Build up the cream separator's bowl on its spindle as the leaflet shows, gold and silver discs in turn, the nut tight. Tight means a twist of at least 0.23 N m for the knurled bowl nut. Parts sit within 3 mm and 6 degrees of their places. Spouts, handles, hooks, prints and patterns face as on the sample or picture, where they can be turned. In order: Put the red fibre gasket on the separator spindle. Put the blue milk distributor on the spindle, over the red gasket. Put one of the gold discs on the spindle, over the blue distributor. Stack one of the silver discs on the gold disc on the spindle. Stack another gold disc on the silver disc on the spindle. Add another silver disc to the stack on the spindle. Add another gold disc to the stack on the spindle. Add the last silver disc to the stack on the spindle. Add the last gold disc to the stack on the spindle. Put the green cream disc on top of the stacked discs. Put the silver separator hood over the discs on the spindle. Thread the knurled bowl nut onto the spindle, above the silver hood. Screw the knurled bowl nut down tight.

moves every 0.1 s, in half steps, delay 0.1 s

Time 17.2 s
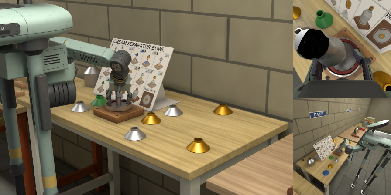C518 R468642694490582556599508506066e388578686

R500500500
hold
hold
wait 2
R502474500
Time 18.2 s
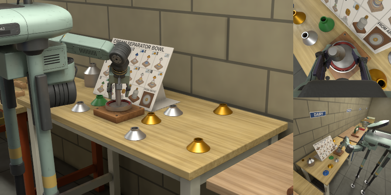C518 R468631694490582556599508506058e387573684

R494394504
R467432525494496498500
R436468549488492498500
R417500564484492497500e412514452
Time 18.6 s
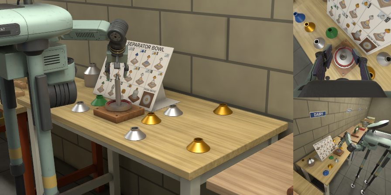C518 R465611696490583555599507507058e383567679

R413512568486492497500e416514447
R413518566486492497500
R415522564486492497500
R415524566486492497500
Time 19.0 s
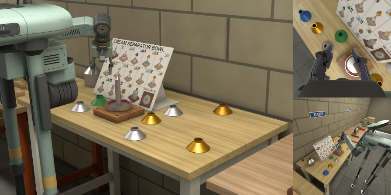C518 R448612709489589544599506512058e366573670

R415526564486492497500
R415528564486492497500e465518469
R415530564486492497500e471500467
R415528564486492497500e479504477
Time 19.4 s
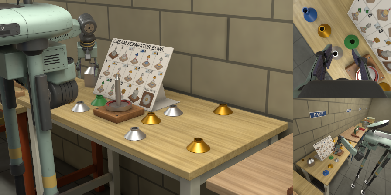C518 R430618723490594533599504517058e357580664

R417528564486492495500
R417532566486492495500
R417532564486492495500
R418532561488494497500
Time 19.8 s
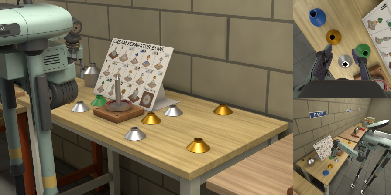C518 R412624736492597522598503522058e353583661

R418532561488494497500
R419532563488492495500
R419530563486492495500
R419530563486494495500
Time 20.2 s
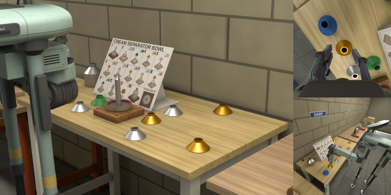C518 R394631749495599512596501526058e355588664

R424528561488494495500
R434524553490494496500
R450518540494496498500
R475508521498498500500
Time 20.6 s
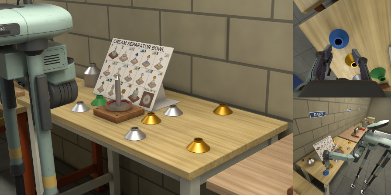C518 R378637761500600501595500531058e363591673

hold
hold
R504500502
R502502502500500500490
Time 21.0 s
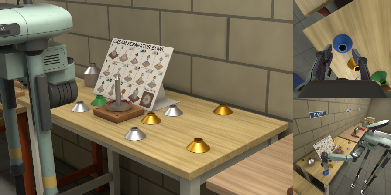C518 R374638764500600500595500532058e365591675

R504512502
R504524500500500500485
R504532500
R502528500
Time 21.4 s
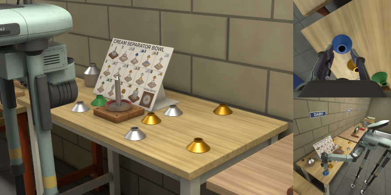C518 R375640764500600500595500532046e365592675

R500520500
R498514500
hold
hold
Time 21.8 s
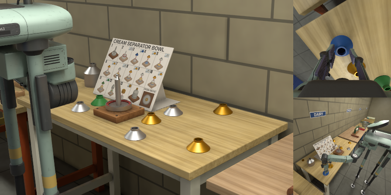C518 R375645764500600500595500532043e364595675

R500500500500500500477
hold
hold
hold
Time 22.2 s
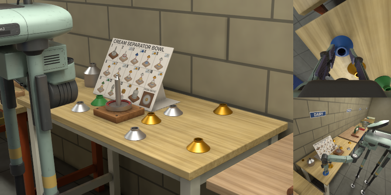C518 R375645764500600500595500532039e364595675

hold
hold
hold
hold
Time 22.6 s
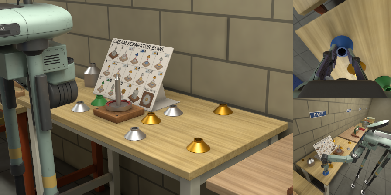C518 R375645764500600500595500532031e364595675

hold
hold
R514478489
R529456477
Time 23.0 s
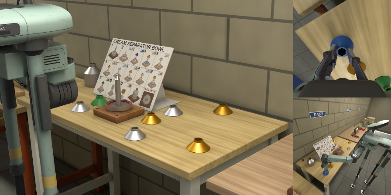C518 R375645764500600500595500532031e364594675

R548438462
R562434453
R570434447
R576434445e491450478
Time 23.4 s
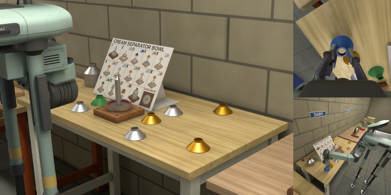C518 R384634757500600501595500532031e361589671

R576440441e495446478
R578442441
R580446439
R580446441
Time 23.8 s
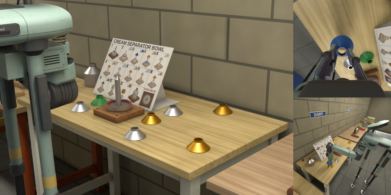C518 R400622745500600501595500532031e359580667

R580450441
R582452439
R583454436
R585458436
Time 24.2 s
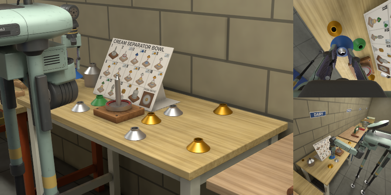C518 R416611733500600501595500532031e361573665

R584462438
R585464436
R587466434e531484521
R585470434e535500533
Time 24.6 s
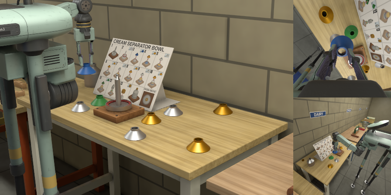C518 R434603720500600501595500532031e365567666

R587476436e540504536
R589480434e548502538
R589486432e552498536
R583492434e553498534
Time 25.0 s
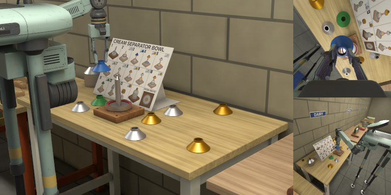C518 R452597706500600500595500532031e373566673

R570498447
R554502460
R531502477
hold
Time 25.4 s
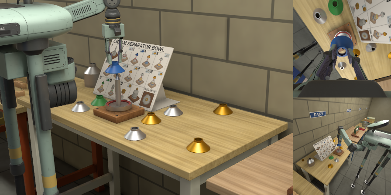C518 R466597695500600500595500532031e383565678

hold
hold
hold
R498526502
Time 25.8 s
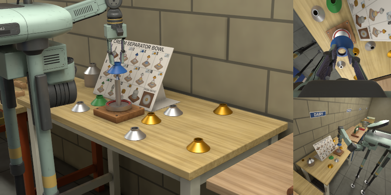C518 R468597693500600500595500532031e384565678

R498550502
R498564502
R500558500
R500548498
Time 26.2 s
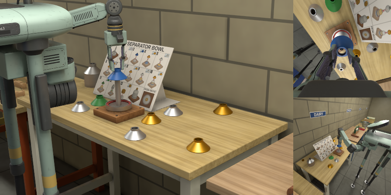C518 R468605694500600500595500532031e382569679

R500538500
R500540500
R500550500
R500566500
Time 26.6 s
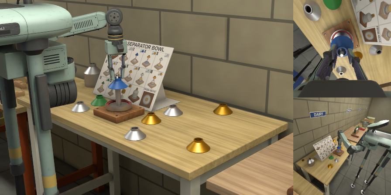C518 R468615694500600500595500532031e380574681

R500578500
R500572500
R500556500
R500534500
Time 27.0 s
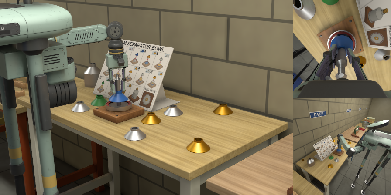C518 R468629694500600500595500532031e379581682

R500518500500500500515
hold
R500502500
hold
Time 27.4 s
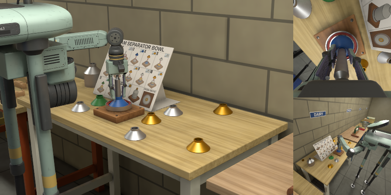C518 R468634694500600500595500532038e378583682

hold
hold
R500472500500500500512
R500444500
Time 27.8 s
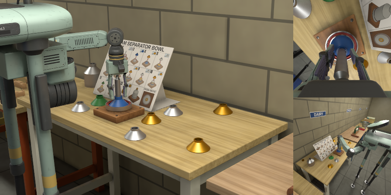C518 R468634694500600500595500532046e378583683

R500416500
R498404502e509450488
R483410515
R463428532
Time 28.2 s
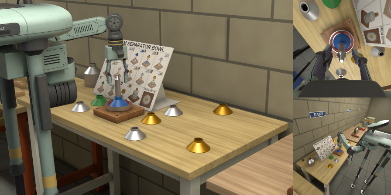C518 R467616694500600500595500532058e380576681

R442470548
R426506561e455516478
R421530565e448502464
R419536563e450502464
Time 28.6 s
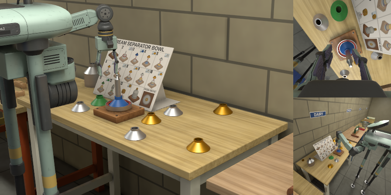C518 R455611705500600500595500532058e374574677

R418536561
R419540563
R420542559
R420542559e473508477
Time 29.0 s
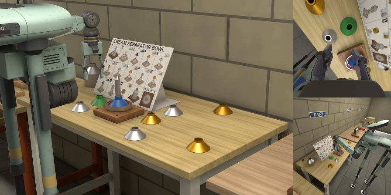C518 R438619718501600499595500532058e364578671

R420540559e477494475
R418540559e479506481
R418540557e482522489
R420542557
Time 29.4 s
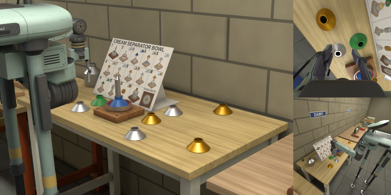C518 R420628730500600499595500532058e359580666

R420542555
R420542555
R436534545
R453526532
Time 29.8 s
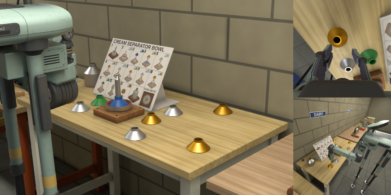C518 R404637741501600499595500532058e356586666

R473514519
hold
hold
hold
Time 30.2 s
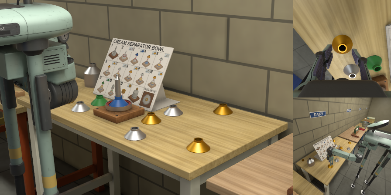C518 R399639745500600500595500532058e356588666

R502512500500500502490
R504526498500500500485
R504532498500500500500
R500528498
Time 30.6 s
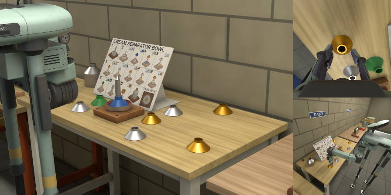C518 R400643744500600500595500532050e356589666

R500520500
R500514500
hold
R500502500
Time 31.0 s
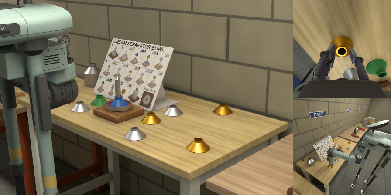C518 R400647744500600500595500532043e355591666

hold
R500500500500500500477
hold
hold
hold
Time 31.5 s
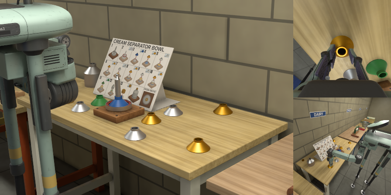C518 R400647744500600500595500532036e355592666

hold
hold
hold
hold
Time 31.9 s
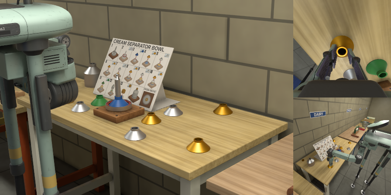C518 R400647744500600500595500532031e355592666

hold
hold
R510478494
R523454483
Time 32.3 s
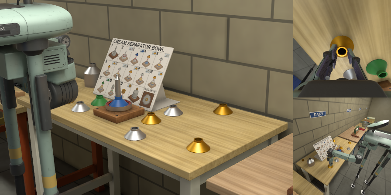C518 R400647744500600500595500532031e355592666

R541434470
R552428460
R560428453
R564428451
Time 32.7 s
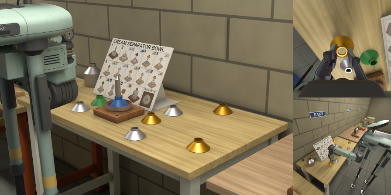C518 R407635739500600500595500532031e356585665

R568430451
R568434451
R568438449
R570438447
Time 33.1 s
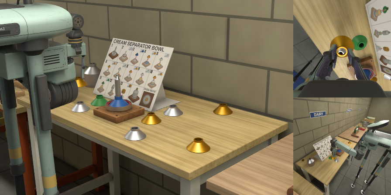C518 R421620729499600500595500532031e359577665

R574442445
R576446445
R576450443
R578454441e537486524
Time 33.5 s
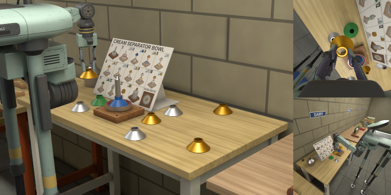C518 R436608717499600500595500532031e364569667

R580460441e541496532
R582468441e545496534
R584478438e552496536
R580488441e551496532
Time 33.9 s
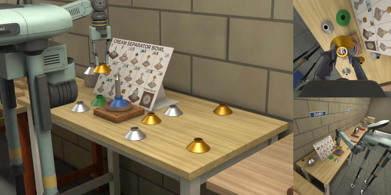C518 R453599705500600500595500532031e373566672

R568496449e547504530
R550502462e537504522
R527504481
hold
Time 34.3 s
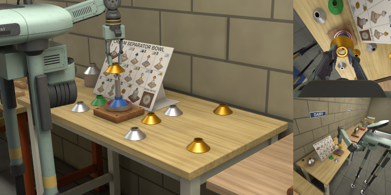C518 R467598694499600500595501532031e384566679

R500500500
hold
hold
hold
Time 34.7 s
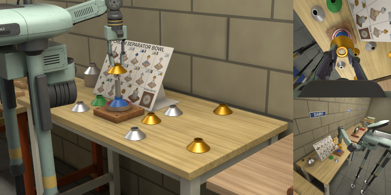C518 R468598693500600500595500532031e384566679

R500522500
R500546500
R498560500
R500560500
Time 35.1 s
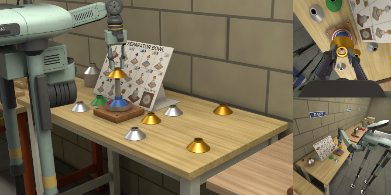C518 R468604693500600500595500532031e383568679

R500548500
R500536500
R498534500
R500542500
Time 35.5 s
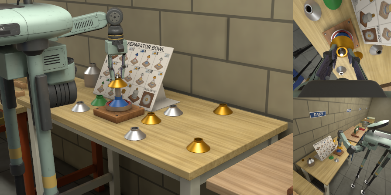C518 R468614693500600500595500532031e381573681

R500556500
R500568500
R500564500
R500548500
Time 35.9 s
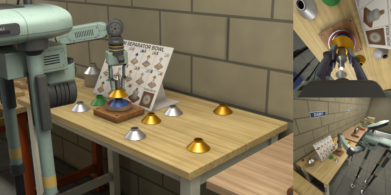C518 R468626693500600500595500532031e380579682

R500528500
R500514500500500500515
R500506500
hold
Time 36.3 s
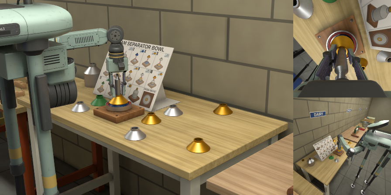C518 R468632693500600500595500532035e379582682

hold
hold
hold
R500472500500500500512
R500444500
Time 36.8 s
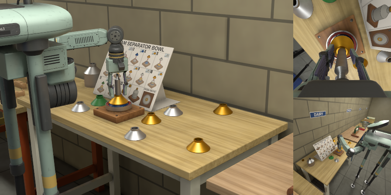C518 R468632693500600500595500532046e379582682

R500414500
R496406504
R477422521e493464482
R454456538
